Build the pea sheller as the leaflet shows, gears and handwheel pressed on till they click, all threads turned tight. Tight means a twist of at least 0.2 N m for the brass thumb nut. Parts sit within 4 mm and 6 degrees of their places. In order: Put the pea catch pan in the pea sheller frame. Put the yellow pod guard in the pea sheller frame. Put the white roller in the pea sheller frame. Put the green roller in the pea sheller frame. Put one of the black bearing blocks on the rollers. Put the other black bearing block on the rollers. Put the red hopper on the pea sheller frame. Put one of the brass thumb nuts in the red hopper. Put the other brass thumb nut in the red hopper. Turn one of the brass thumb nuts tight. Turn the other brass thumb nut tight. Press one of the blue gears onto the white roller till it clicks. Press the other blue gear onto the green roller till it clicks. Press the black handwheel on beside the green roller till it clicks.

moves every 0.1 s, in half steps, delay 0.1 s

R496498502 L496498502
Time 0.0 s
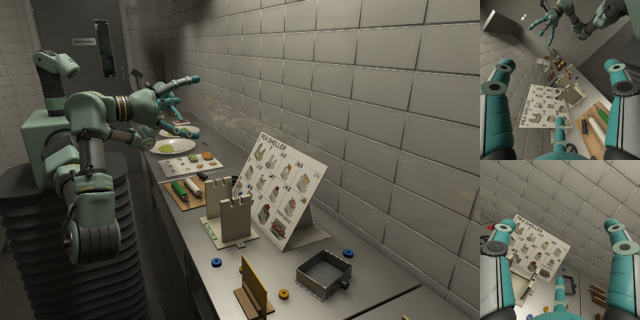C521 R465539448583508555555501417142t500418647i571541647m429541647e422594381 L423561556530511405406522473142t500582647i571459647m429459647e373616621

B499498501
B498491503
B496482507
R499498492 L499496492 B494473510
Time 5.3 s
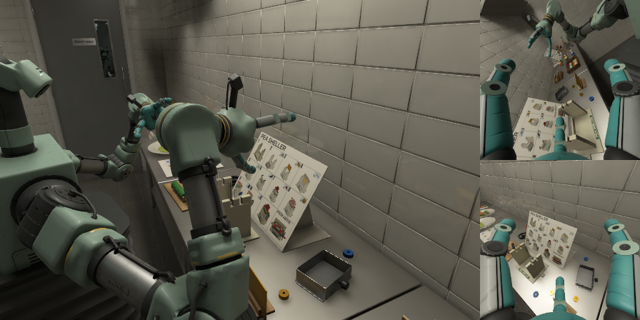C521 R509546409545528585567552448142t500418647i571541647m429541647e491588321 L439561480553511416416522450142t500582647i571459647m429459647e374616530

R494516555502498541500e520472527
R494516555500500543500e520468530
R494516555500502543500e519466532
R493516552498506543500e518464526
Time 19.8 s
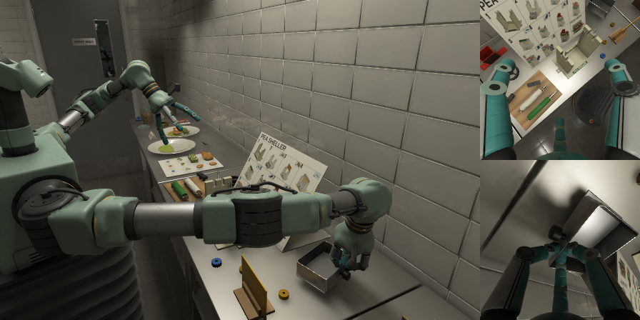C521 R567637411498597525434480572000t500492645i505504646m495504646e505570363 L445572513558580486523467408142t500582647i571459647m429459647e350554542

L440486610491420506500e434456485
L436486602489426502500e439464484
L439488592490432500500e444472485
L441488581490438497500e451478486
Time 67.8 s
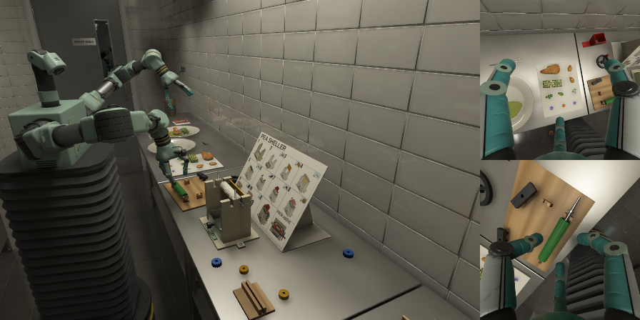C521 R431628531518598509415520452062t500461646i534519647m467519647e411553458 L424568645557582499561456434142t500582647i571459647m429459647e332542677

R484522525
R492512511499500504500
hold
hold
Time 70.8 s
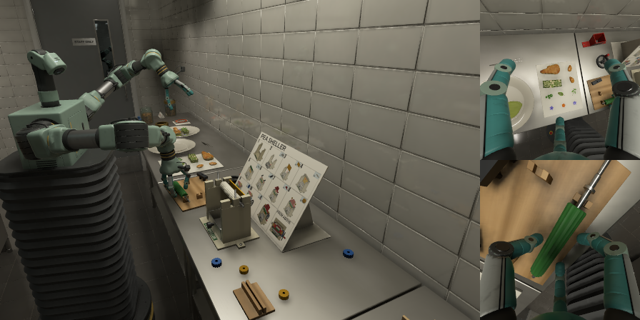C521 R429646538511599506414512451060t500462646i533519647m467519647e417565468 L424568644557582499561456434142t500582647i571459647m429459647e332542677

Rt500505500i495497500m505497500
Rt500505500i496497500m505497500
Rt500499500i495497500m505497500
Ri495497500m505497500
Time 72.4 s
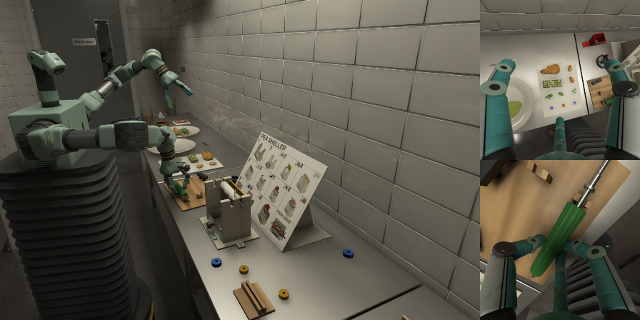C521 R429646538511599506414512451026t500465647i511507647m488508646e417565468 L424568644557582499561456434142t500582647i571459647m429459647e332542677

Ri494496499
hold
Ri498497499m501499500
Rt500505499i494495495m506496497
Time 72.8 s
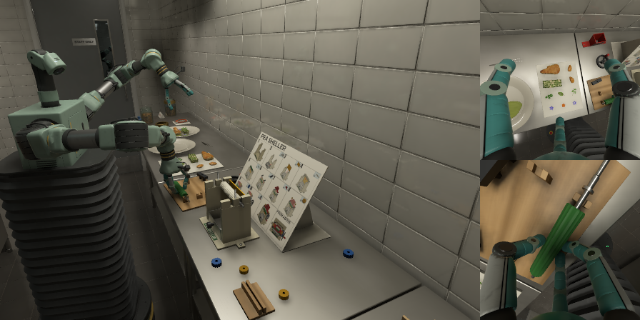C521 R429646538511599506414512451024t500465647i508506648m487508647e417565468 L424568644557582499561456434142t500582647i571459647m429459647e332542677

Rt500510498i489492492m511493494
Rt500512496i486490490m513492492
hold
Rt500512497m510493494
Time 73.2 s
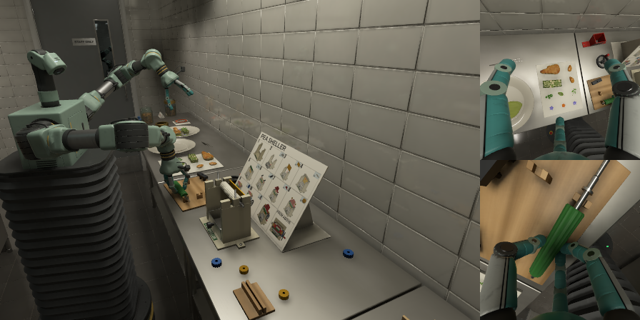C521 R429646538511599506414512451018t500467647i505505646m492506645e417565468 L424568644557582499561456434142t500582647i571459647m429459647e332542677

hold
hold
R497492498
R497486498
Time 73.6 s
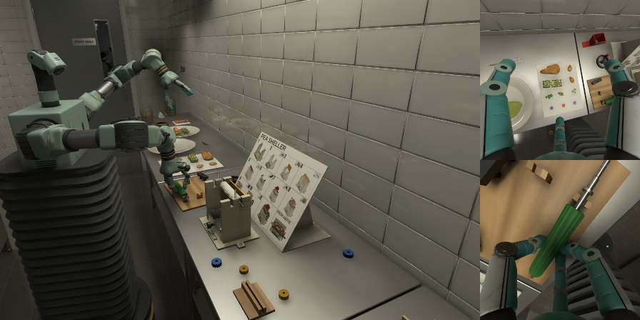C521 R429646538511599506414512451017t500467647i505505646m492505645e417565468 L424568644557582499561456434142t500582647i571459647m429459647e332542677

R498470496
R500458497
R500454497
R497458498
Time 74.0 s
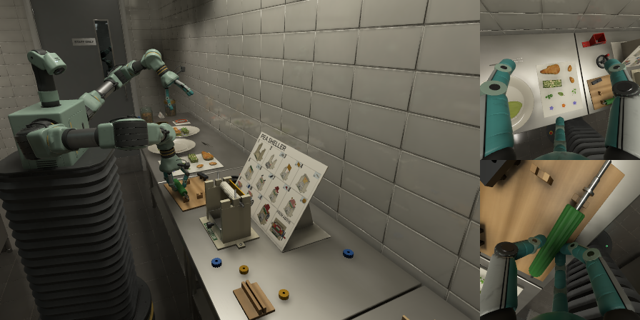C521 R429642538511599506414512451017t500467647i505505646m492505645e416562467 L424568644557582499561456434142t500582647i571459647m429459647e332542677

R497472498
hold
hold
hold
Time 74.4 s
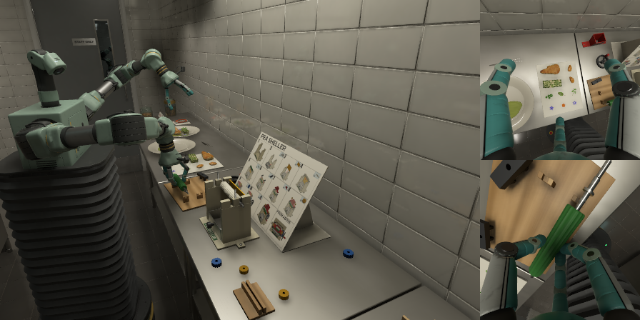C521 R429637538511599506414512451017t500467647i505505646m492505645e416559467 L424568644557582499561456434142t500582647i571459647m429459647e332542677

R492486484502500497500
R487472468504500491500
R483448440508502483500
R485428416510502477500
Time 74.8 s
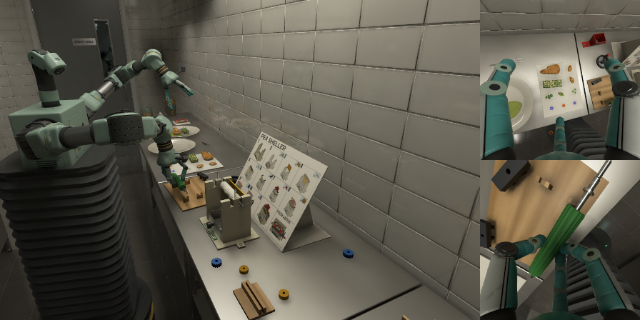C521 R428633533515599508414517451017t500467647i505505646m492505645e413557461 L424568645557582499561456434142t500582647i571459647m429459647e332542677

R495414394513502472500
R511408383516502469500
R530410377516502469500
R544416378516502469500e396500369
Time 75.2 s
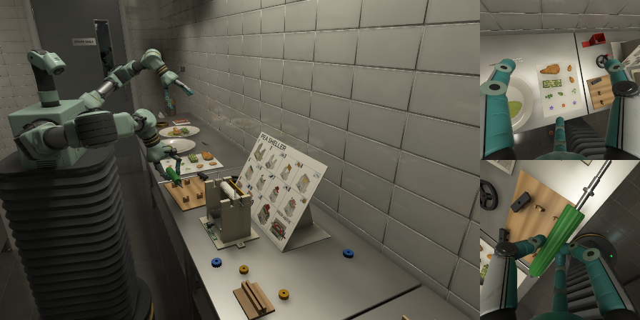C521 R429620517530594515418534454017t500467647i505505646m492505645e404552443 L424568644557582499561456434142t500582647i571459647m429459647e332542677

R560424380514502468500e398514386
R572432384514504468500e405526403
R586442389515504466500e418538423
R595454394517504468500
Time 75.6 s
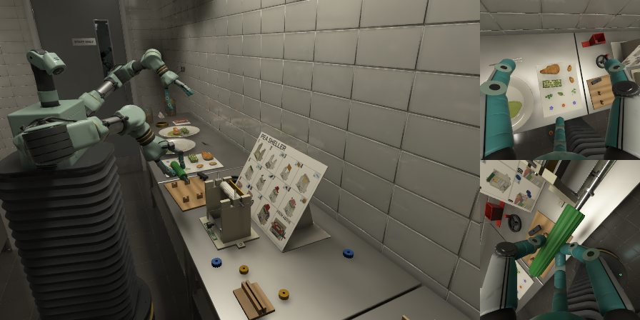C521 R441607496547585523425553460017t500467647i505505646m492505645e386554421 L424568644557582499561456434142t500582647i571459647m429459647e332542677

R606470402517502468500
R615488411514502468500
R616508429513502470500
R610524447513502472500
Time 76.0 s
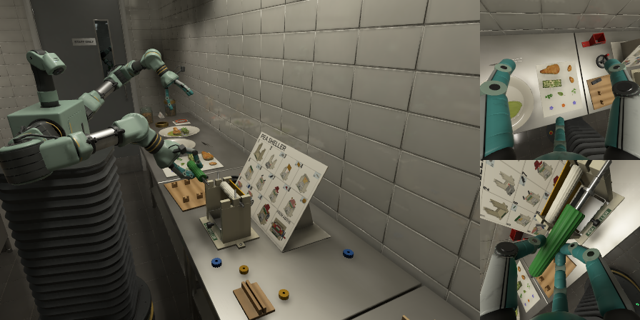C521 R461602480563572530436570467017t500467647i505505646m492505645e376562411 L424568644557582499561456434142t500582647i571459647m429459647e332542677

R593534470512502474500
R574538485510502480500
R547532498506502485500e526516515
R528520503504500491500e517506510
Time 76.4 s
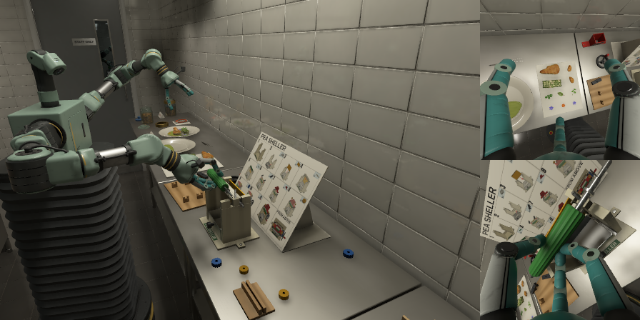C521 R478608474572560534446580472017t500467647i505505646m492505645e377568412 L424568644557582499561456434142t500582647i571459647m429459647e332542677

R510508503
hold
hold
hold
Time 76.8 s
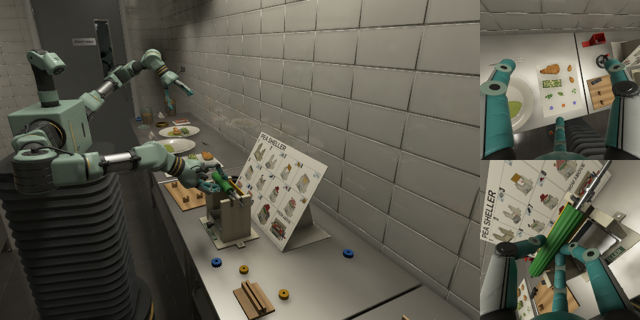C521 R481610474574558535449582474017t500467647i505505646m492505645e379569413 L424568644557582499561456434142t500582647i571459647m429459647e332542678

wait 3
R496496505
R496494505
hold
Rt500512496i490490493m510494494
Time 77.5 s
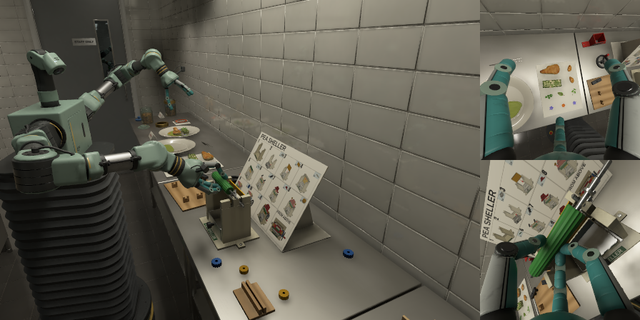C521 R481610475574558535449582473017t500467647i505505646m492505645e380569413 L424568644557582499561456434142t500582647i571459647m429459647e332542677

hold
hold
hold
R496498499
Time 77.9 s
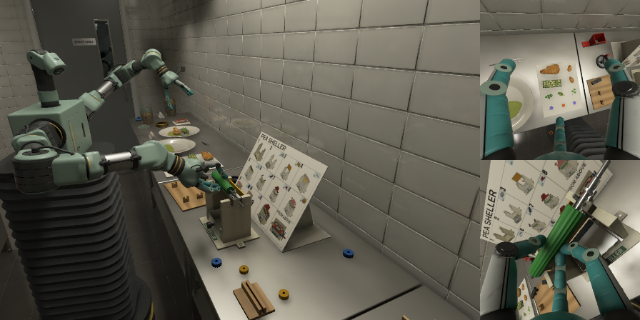C521 R481610475574558535449582474017t500467647i505505646m493505645e380569413 L424568644557582499561456434142t500582647i571459647m429459647e332542677

R495500496
R495506496
R495512496
R496516499
R496520499
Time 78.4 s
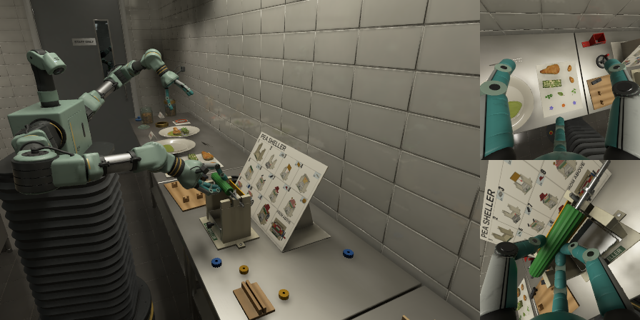C521 R480612474574558535449582474017t500467647i505505646m493505645e379569413 L424568644557582499561456434142t500582647i571459647m429459647e332542677

R497520500
R497518500
R497512500
hold
